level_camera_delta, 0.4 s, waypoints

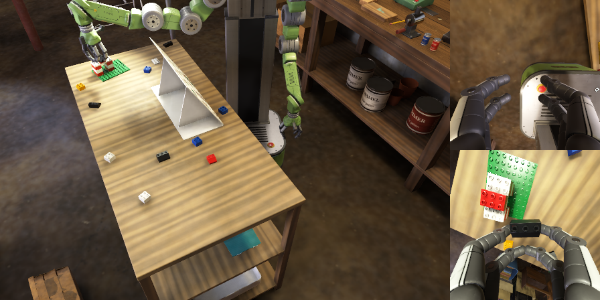R -632 927 1478, 1 100 0, 85 -1 -53, 41, tips 19 -27 146, 18 30 147, -18 5 140, -18 -5 140. L 347 1422 1445, 0 100 0, -100 0 -5, 49, tips 18 33 146, 18 -33 146, -18 -33 146, -18 33 146. Base. Camera 1865, -1 73 68, 100 2 0

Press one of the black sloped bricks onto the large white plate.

R440533553500533502485t499533486i499454478m500480488r500519488 L500500500500500500501t500500500i500499500m500499500r500501500 B500500500
